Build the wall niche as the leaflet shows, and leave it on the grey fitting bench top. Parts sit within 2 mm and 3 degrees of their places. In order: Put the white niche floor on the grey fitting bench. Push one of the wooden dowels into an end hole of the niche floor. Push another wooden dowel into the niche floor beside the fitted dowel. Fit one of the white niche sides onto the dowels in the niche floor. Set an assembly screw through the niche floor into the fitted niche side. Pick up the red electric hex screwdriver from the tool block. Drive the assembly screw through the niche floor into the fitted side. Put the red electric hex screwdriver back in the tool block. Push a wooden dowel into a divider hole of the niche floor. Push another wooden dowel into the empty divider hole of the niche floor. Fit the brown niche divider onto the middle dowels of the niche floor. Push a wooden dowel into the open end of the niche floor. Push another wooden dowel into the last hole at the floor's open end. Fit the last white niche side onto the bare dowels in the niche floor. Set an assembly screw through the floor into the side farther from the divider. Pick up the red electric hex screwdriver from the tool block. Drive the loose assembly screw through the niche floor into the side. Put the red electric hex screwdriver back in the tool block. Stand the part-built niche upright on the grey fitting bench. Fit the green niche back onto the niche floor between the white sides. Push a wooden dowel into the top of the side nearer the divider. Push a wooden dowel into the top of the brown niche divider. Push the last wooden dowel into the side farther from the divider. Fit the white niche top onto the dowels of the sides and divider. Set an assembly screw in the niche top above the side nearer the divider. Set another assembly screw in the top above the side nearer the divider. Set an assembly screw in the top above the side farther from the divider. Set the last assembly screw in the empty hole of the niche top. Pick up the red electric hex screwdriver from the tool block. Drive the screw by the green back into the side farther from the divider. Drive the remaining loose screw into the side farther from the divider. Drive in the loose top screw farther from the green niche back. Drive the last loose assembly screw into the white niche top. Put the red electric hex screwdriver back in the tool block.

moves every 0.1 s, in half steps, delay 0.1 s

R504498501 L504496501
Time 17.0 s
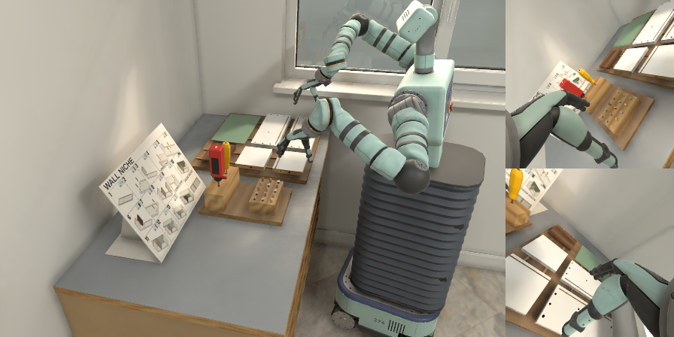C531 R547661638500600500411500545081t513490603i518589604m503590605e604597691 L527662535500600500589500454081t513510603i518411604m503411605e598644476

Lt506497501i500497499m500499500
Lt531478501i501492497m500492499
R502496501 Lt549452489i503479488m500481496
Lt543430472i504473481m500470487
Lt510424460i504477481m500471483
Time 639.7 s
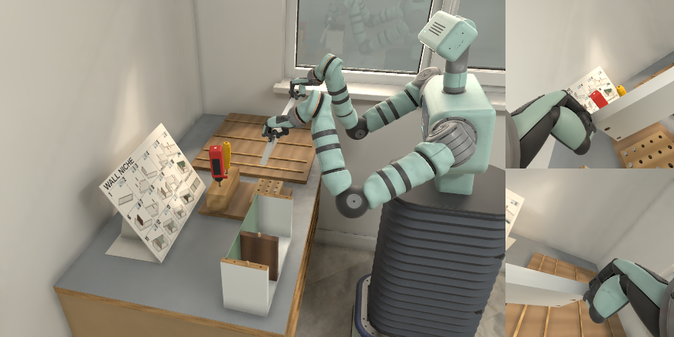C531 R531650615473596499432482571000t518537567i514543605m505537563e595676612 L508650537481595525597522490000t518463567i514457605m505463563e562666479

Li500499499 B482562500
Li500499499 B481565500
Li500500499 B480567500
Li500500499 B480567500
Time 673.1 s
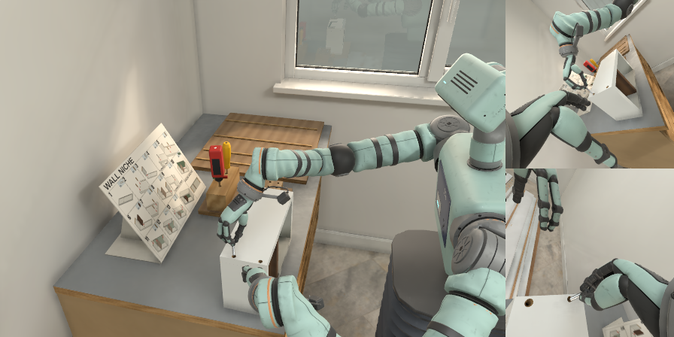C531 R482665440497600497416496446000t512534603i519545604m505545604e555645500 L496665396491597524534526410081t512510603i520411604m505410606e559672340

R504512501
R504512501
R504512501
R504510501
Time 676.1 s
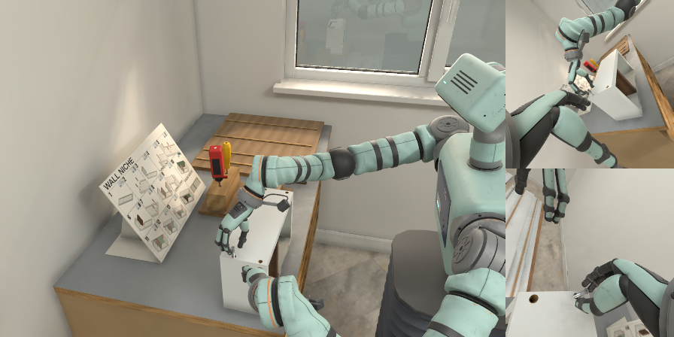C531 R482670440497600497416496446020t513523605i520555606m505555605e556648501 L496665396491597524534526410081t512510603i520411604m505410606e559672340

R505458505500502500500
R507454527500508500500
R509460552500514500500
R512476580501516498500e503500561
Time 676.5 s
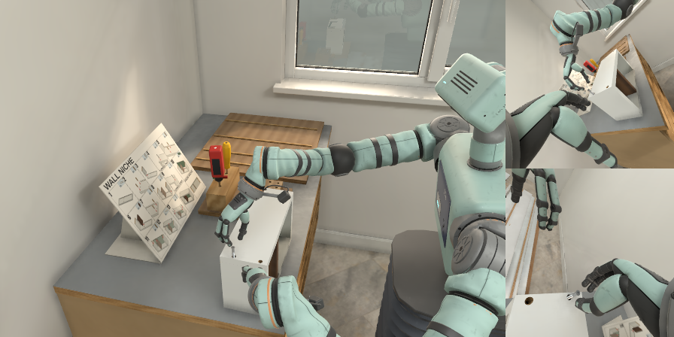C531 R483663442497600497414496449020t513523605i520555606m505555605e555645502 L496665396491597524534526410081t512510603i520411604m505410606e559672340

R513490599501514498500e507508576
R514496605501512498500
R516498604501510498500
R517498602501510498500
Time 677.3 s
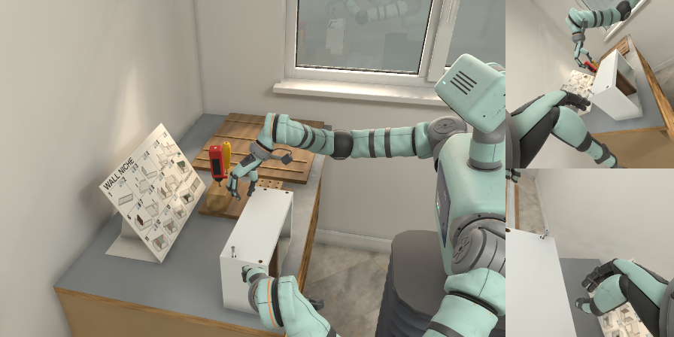C531 R488660484498600498406497466020t513523605i520555606m505555605e562650534 L496665396491597524534526410081t512510603i520411604m505410606e559672340

R514498603501512498500
R514496603501510498500
R514496603501510498500
R516498604502512499500
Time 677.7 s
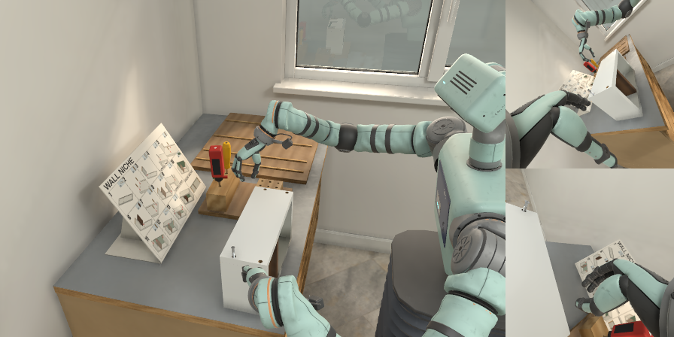C531 R490660507499600499403499475020t513523605i520555606m505555605e570651546 L496665396491597524534526410081t512510603i520411604m505410606e559672340

R517500602502512499500e532504535
R515506599500512500500e532508529
R512520594500512500500e530512527
R510550571502510499500e529528516
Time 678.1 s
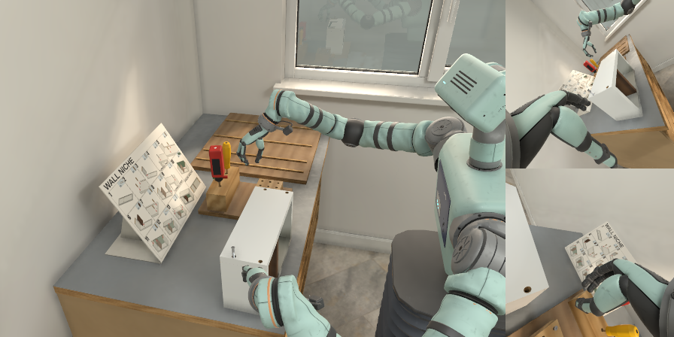C531 R493661530499600499401499483020t513523605i520555606m505555605e578652555 L496665396491597524534526410081t512510603i520411604m505410606e559672340

R507580543502506499500
R503592519502504501500
R503596505
R502588499500502500500
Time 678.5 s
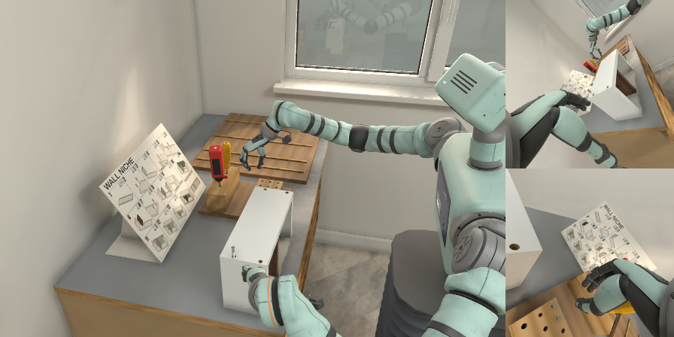C531 R494677541500600500401500489020t513523605i520555606m505555605e584660558 L496665396491597524534526410081t512510603i520411604m505410606e559672340

R502578499
R504558499
R504536499
R502514501
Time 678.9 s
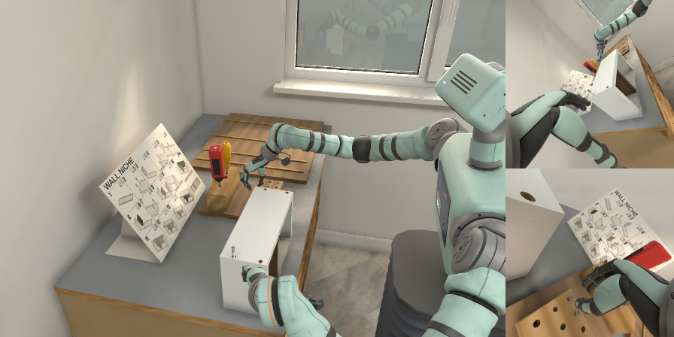C531 R494695541500600500401500490020t513523605i520555606m505555605e588669556 L496665396491597524534526410081t512510603i520411604m505410606e559672340

hold
hold
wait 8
R501498498
hold
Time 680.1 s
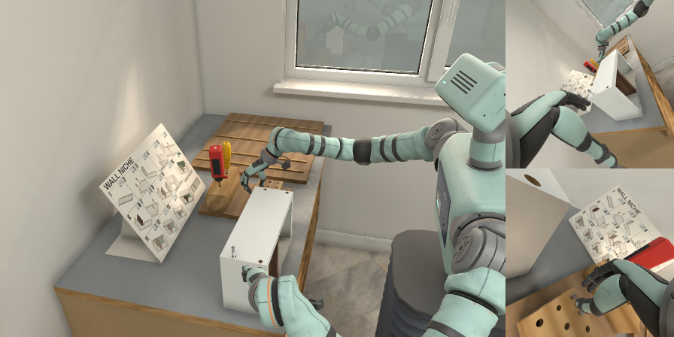C531 R494697541500600500401500490020t513523605i520555606m505555605e588669555 L496665396491597524534526410081t512510603i520411604m505410606e559672340

hold
hold
R502506501
R502516501
R500522500
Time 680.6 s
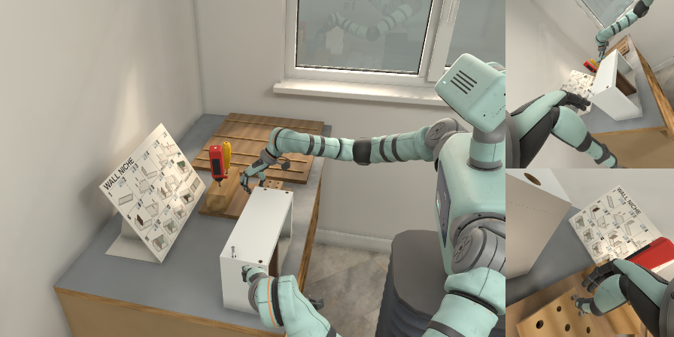C531 R494698541500600500401500490020t513523605i520555606m505555605e588670555 L496665396491597524534526410081t512510603i520411604m505410606e559672340

R500522500
R502518501
R502514501
R502506501
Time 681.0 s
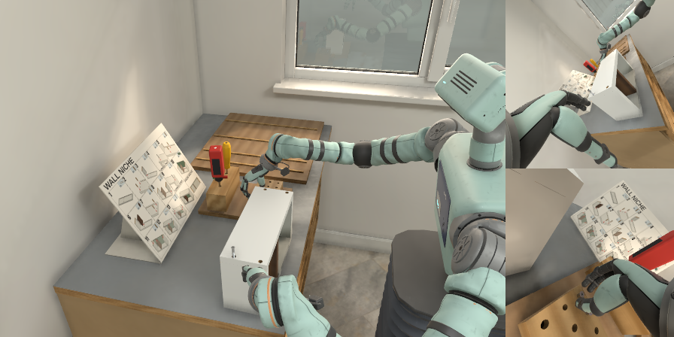C531 R493703541500600500401500490020t513523605i520555606m505555605e588672554 L496665396491597524534526410081t512510603i520411604m505410606e559672340

hold
R502498499
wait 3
Rt500505500i500494500m500496500
hold
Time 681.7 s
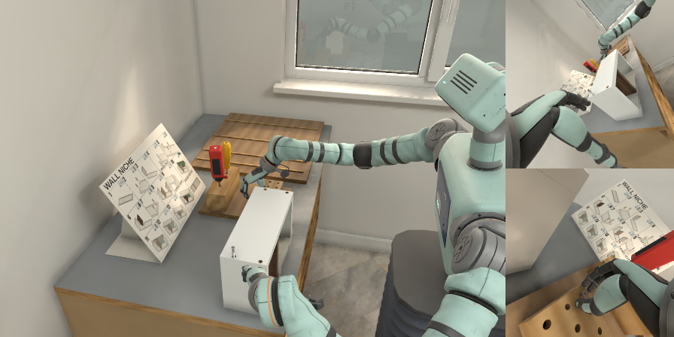C531 R493705540500600500401500490020t513523605i520555606m505555605e588672553 L496665396491597524534526410081t512510603i520411604m505410606e559672340

Rt500505500i500494500m500496501
Rt500505500i500496500m500496501
Rt500505500m500495500
Rt500504499i500497499m500498499
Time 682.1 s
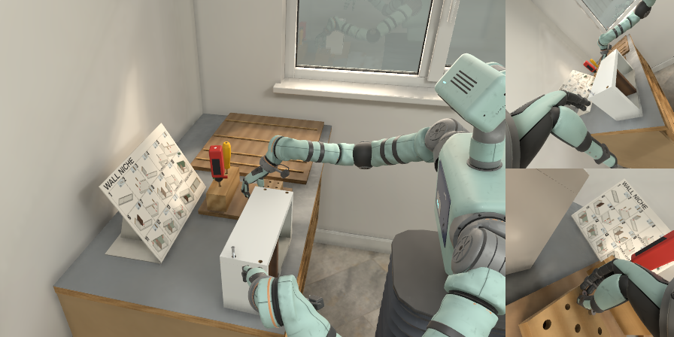C531 R493705540500600500401500490009t513528605i520549606m505551606e588672553 L496665396491597524534526410081t512510603i520411604m505410606e559672340

Rt501508497i499494498m500497498
Rt501506498i499495499
Rt501506498i499496499m500498499
hold
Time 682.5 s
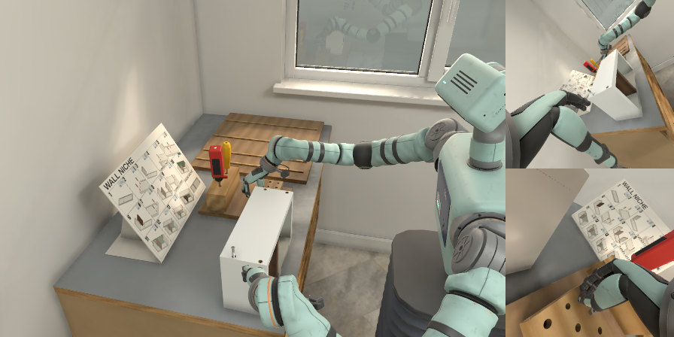C531 R493705541500600500401500490003t513531604i520546606m505548604e588672553 L496665396491597524534526410081t512510603i520411604m505410606e559672340

Rm500498499
hold
hold
R504480501
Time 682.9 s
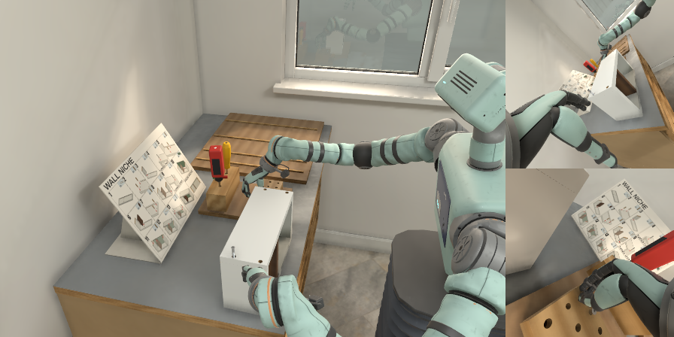C531 R493705540500600500401500490002t513532604i520546605m506547604e588672553 L496665396491597524534526410081t512510603i520411604m505410606e559672340

R504462501
R502456501
R502452501
R502448501t500503499
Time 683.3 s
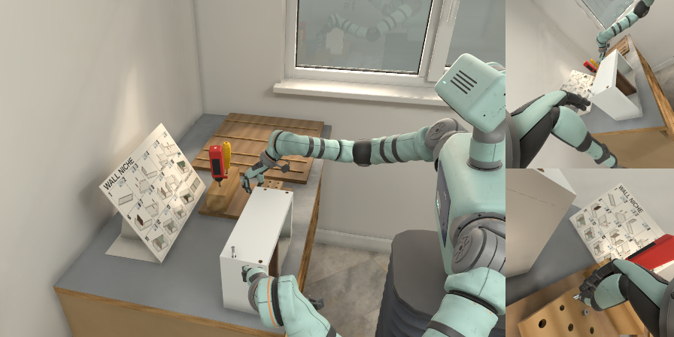C531 R493699541500600500401500490000t513533603i520545605m506547604e588670555 L496665396491597524534526410081t512510603i520411604m505410606e559672340

R502442501
R502426501
R502410499500498500500
R502402499500494500500
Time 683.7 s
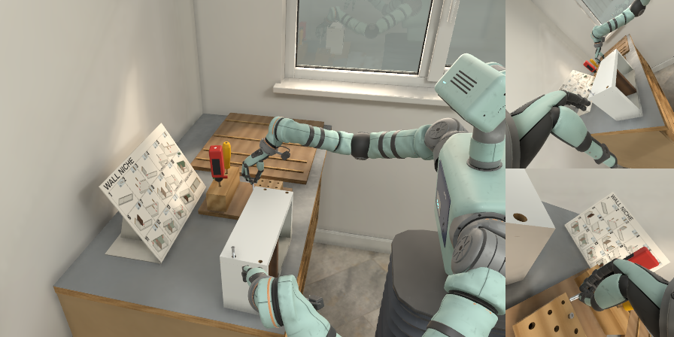C531 R493686541500600500401500490000t513533603i520545605m506547604e585664557 L496665396491597524534526410081t512510603i520411604m505410606e559672340

R503400495500494500500
R503410472500492500500
R504424447500490500500
R506452423500488500500e469484477
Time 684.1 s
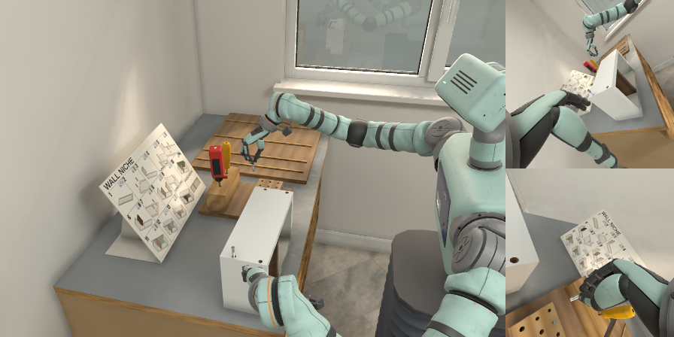C531 R493665538500600500401500485000t513533603i520545605m506547604e581653558 L496665396491597524534526410081t512510603i520411604m505410606e559672340

R506480406498488499500m500498499
R506494400498488499500
R506496400500488500500t500504499i500497499m499497499
R508498401500486500500t500505499
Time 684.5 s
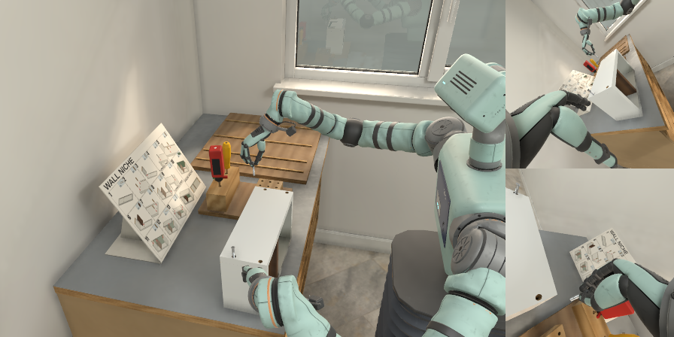C531 R494659518500600500403500476000t513533603i520545605m506547604e574651553 L496665396491597524534526410081t512510603i520411604m505410606e558672340

R508496401498486499500t500506498
R508496401498488499500i499497499m500497499e469504453
R508496401499488502500t500506498i499497499m500498499
R508498401499488502500t500502500i499498500m500499500
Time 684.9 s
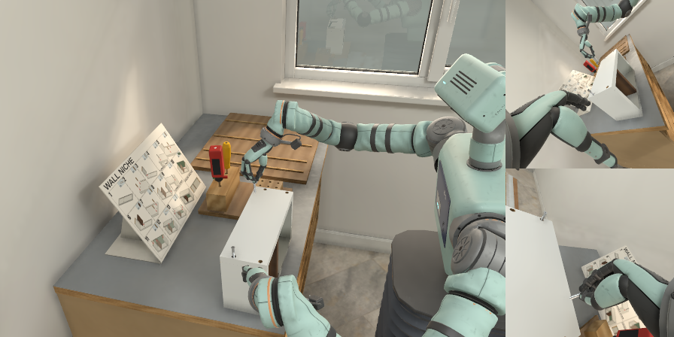C531 R495659496500600500406501467000t513535603i520543605m505546604e568650544 L496665396491597524534526410081t512510603i520411604m505410606e558672340

R507498403498488499500
R507496403498488499500t500503499i499498499
R508496401500488500500t500502499i500498499
R508496401499488502500t500501500i500499500
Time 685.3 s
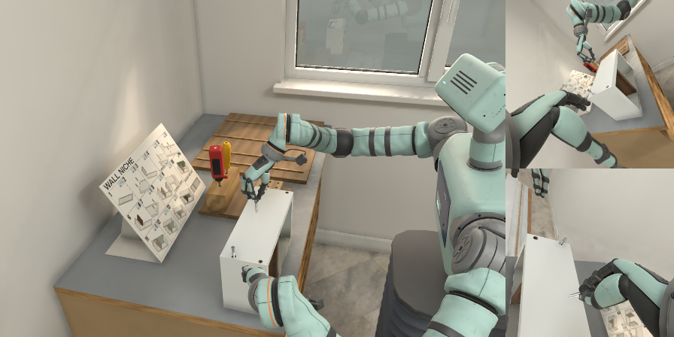C531 R496659473500600500409500458000t513535604i520543605m505547605e561649532 L496665396491597524534526410081t512510603i520411604m505410606e559672340

R507496403498488501500e479498430
R507496403498488499500e482496427
R506498405500488500500t500501500m501499500e484480434
R508498413499488502500t500500499e487470447
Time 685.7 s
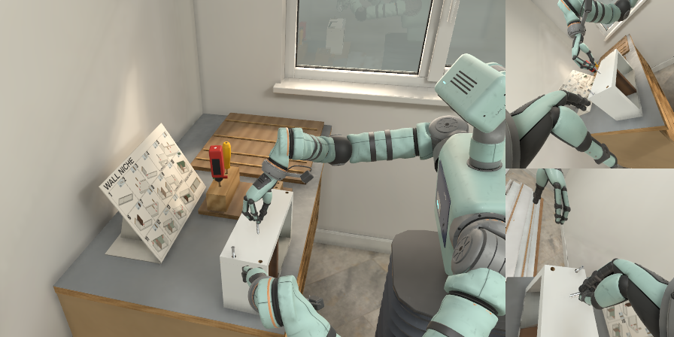C531 R497659451501600500413501450000t513534604i520543605m505547605e556647517 L496665396491597524534526410081t512510603i520411604m505410606e558672340

R506500429498490501500i500500499
R505510458498492501500t501500500m500499500
R504518485499492502500i500501500
R502512499t500501500
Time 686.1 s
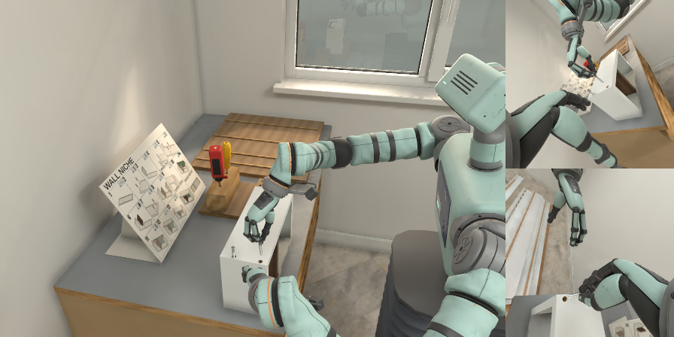C531 R498661435500600500418500443000t513533604i520543605m506547605e554643507 L496665396491597524534526410081t512510603i520411604m505410606e558672340

R503502503
Ri500499500
hold
hold
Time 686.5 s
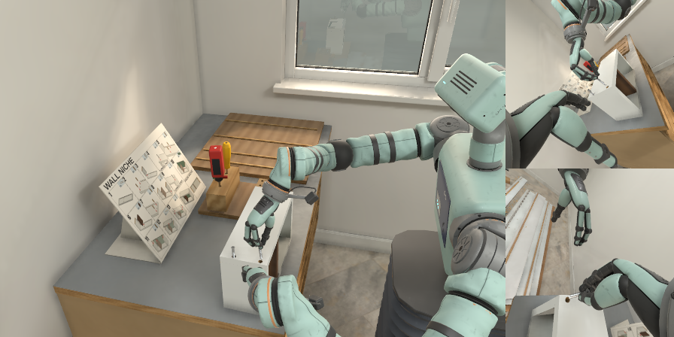C531 R498663435500600500419500442000t513533604i520544605m505547605e555645507 L496665396491597524534526410081t512510603i520411604m505410606e558672340

hold
Rt499500500
hold
hold
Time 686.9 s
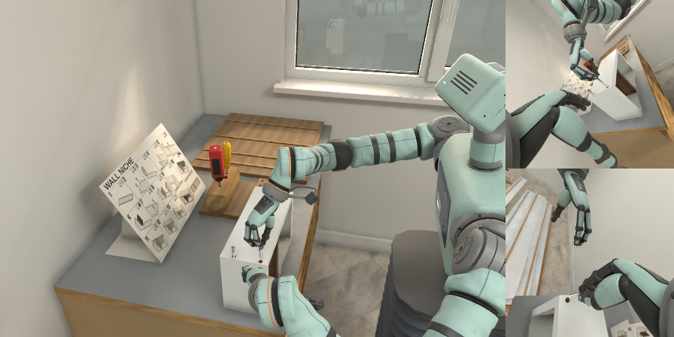C531 R498663435500600500419500442000t513533604i520543605m505547605e555645507 L496665396491597524534526410081t512510603i520411604m505410606e558672340

Rt501500500
hold
R504498501
R504500501501500502500t499500500
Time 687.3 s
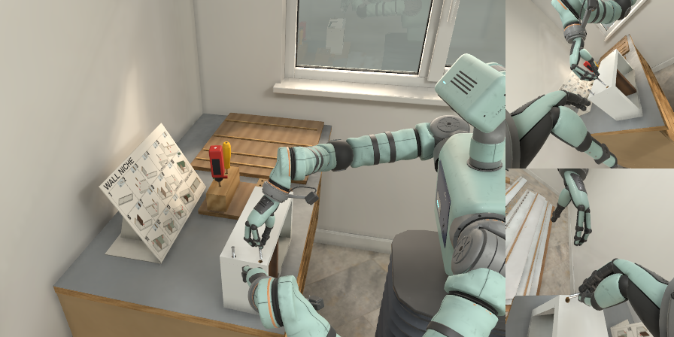C531 R498663435500600500419500442000t513532604i520543605m505547605e555645507 L496665396491597524534526410081t512510603i520411604m505410606e558672340

R503500503503500505500
R503500503
R504500501501500502500
R504498501503500505500
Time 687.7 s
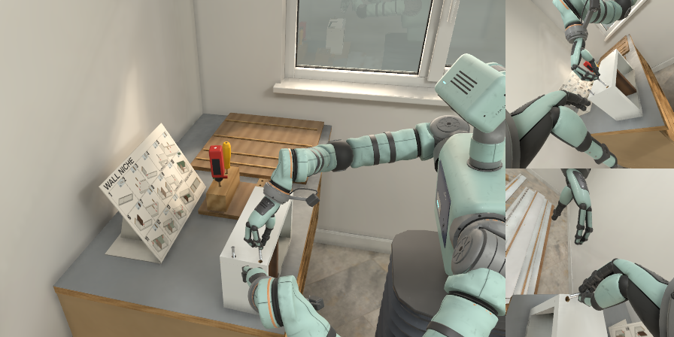C531 R498663435498600502419499442000t513532604i520543605m505547605e555645507 L496665396491597524534526410081t512510603i520411604m505410606e558672340

R504498501503500505500
R504500501
R504500501501500502500
R504500501503500505500
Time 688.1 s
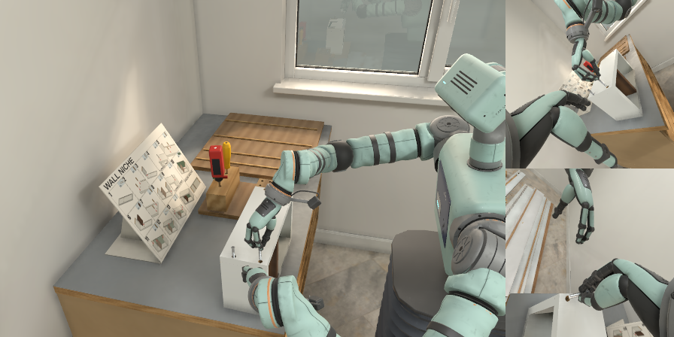C531 R498664435495600503419498442000t513532604i520543605m505547605e555646507 L496665396491597524534526410081t512510603i520411604m505410606e558672340

R503502503
R503506503
R504508501
R504510501
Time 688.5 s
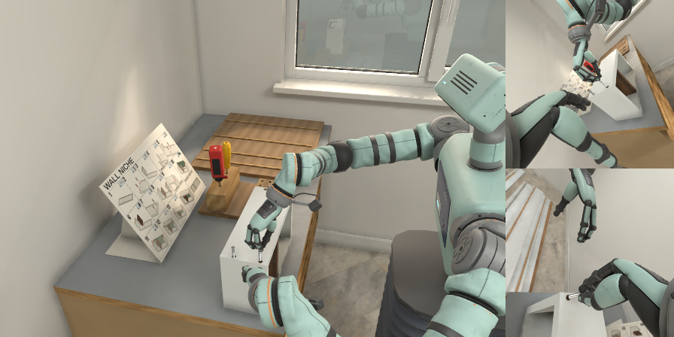C531 R498665435493600505419497442000t513532604i520543605m505547605e555646507 L496665396491597524534526410081t512510603i520411604m505410606e558672340

R504512501
R504512501
R504510501
R501508502
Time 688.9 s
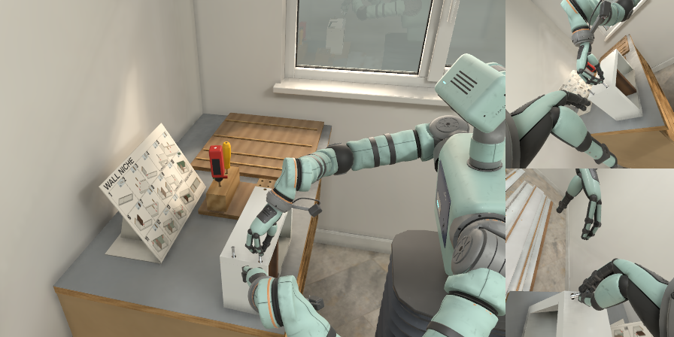C531 R498668435493600505419497442000t513532604i520543605m505547605e556648507 L496665396491597524534526410081t512510603i520411604m505410606e558672340

R501504502
hold
hold
hold
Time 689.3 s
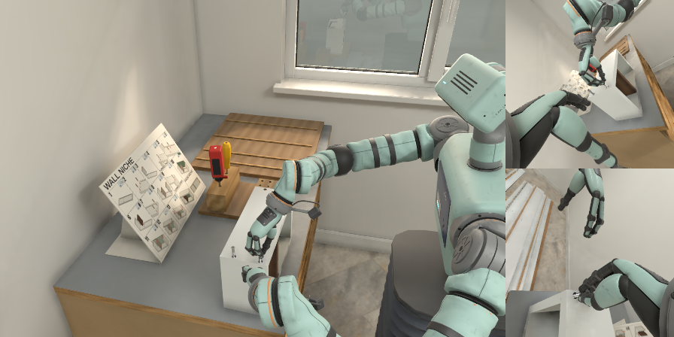C531 R498670435493600505419497442000t513532604i520543605m505547605e556649508 L496665396491597524534526410081t512510603i520411604m505410606e558672340

hold
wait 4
R503496503
hold
hold
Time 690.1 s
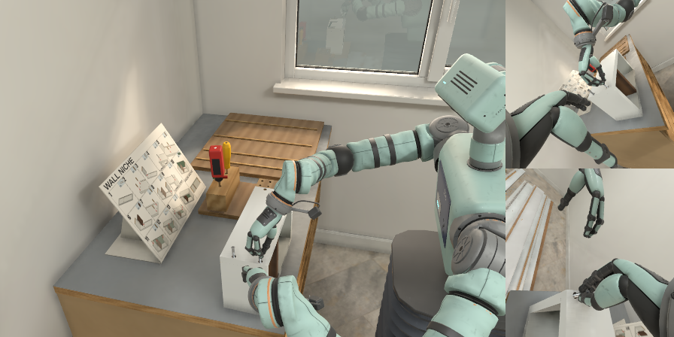C531 R498670435493600505419497442000t513532604i520543605m505547605e556649508 L496665396491597524534526410081t512510603i520411604m505410606e558672340

Ri500501500m500500499
Rt500498500i500503500m500502500
Rt500494500i500508500m500506500
Rt500492500i501511500m500508500
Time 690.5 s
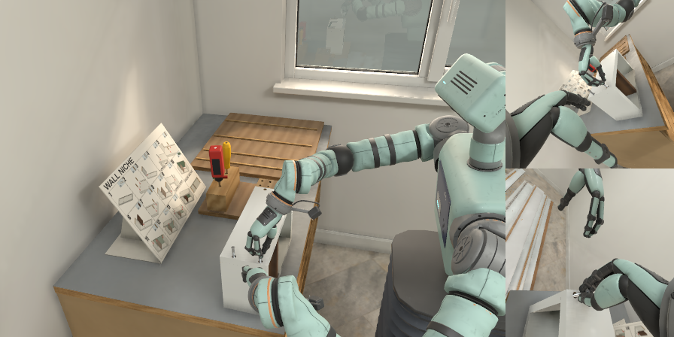C531 R498670435493600505419497442002t513531604i520544605m505548605e556649508 L496665396491597524534526410081t512510603i520411604m505410606e558672340

Rt500493500i500510500
hold
hold
hold
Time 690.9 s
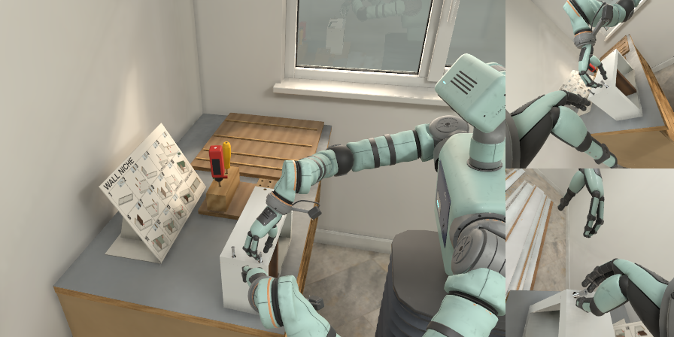C531 R498670435493600505419497442019t513524604i520555605m505555605e556649508 L496665396491597524534526410081t512510603i520411604m505410606e558672340

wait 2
R504476501
R505454505500502500500
R503452528500508500500e493468517
R501460552498516499500e498470539
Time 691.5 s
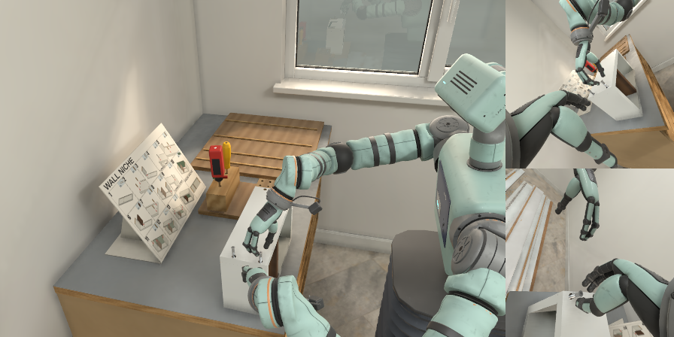C531 R498665435493600505418497442019t513524604i520556605m505555605e555647508 L496665396491597524534526410081t512510603i520411604m505410606e558672340

R500474579498516499500
R501488598499512498500
R501496606499512498500
R499498605499512498500
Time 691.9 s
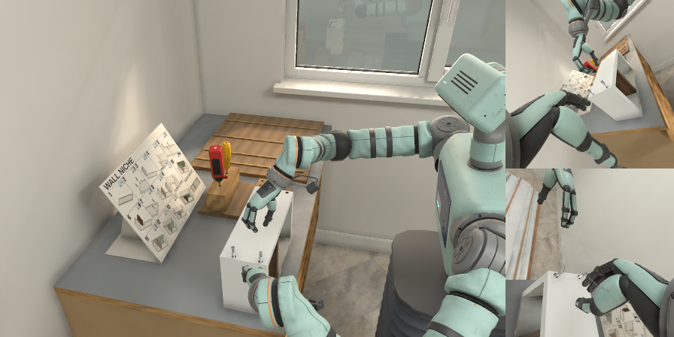C531 R498660451494600504413497451019t513523604i520556605m505555605e556644520 L496665396491597524534526410081t512510603i520411604m505410606e558672340

R500498603499512498500
R500498603499512498500
R500496603500512500500
R500498603501512498500
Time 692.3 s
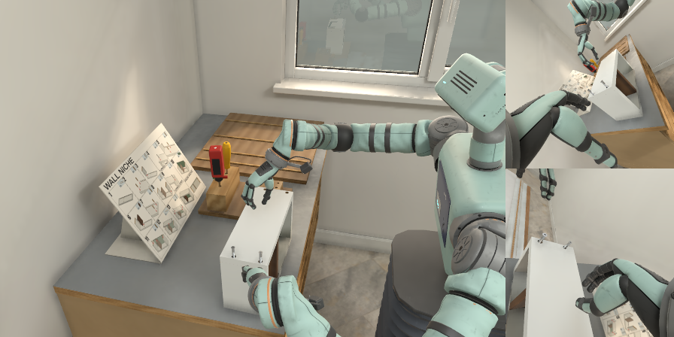C531 R497660474496600503408498460019t513523604i520556605m505555605e562645537 L496665396491597524534526410081t512510603i520411604m505410606e559672340

R500498603499512498500e532510550
R500496603498510499500e533510546
R500498603501510498500e534504542
R502498604501512498500
